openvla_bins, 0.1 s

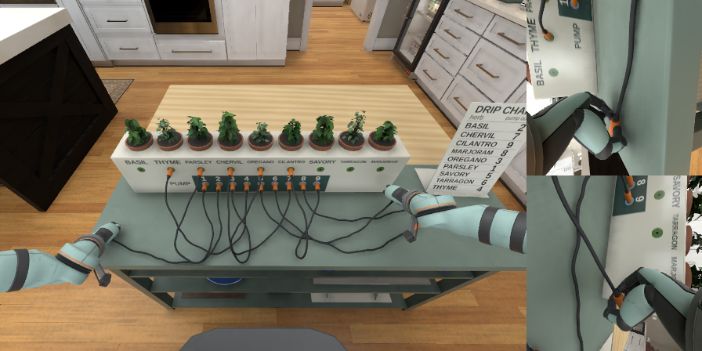R 405 72 701, 52 25 82, -56 -62 54, 0, tips 15 34 91, 16 41 91, 6 38 52. L -462 182 676, -60 33 73, -34 72 -61, 2, tips 15 -29 90, 16 -50 91, 5 -38 53. Base. Head 0 45. Camera 1412, 0 -65 -76

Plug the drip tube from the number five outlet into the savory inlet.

139 133 133 129 138 138 0 128 128 128 128 128 128 128 128 128 128 128 128 128 128 128 0 128 128 128 128 128 128 128 128 128 128 128 128 128 128
